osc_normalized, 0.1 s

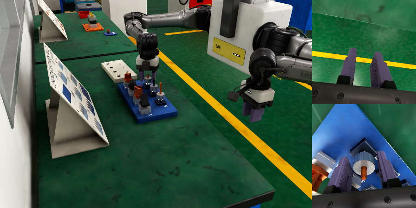R 411 -157 72, 0 0 -100, -76 64 0, 44. L 321 390 150, 0 0 -100, -14 -99 0, 27. Base. Camera 951 906 630, -42 -76 -51, -88 48 0

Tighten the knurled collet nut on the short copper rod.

[0.000, 0.000, 0.000, 0.000, -0.001, 0.006, 0.91, 0.000, 0.000, 0.000, 0.000, 0.000, 0.000, 0.44, 0.000, 0.000, 0.000]
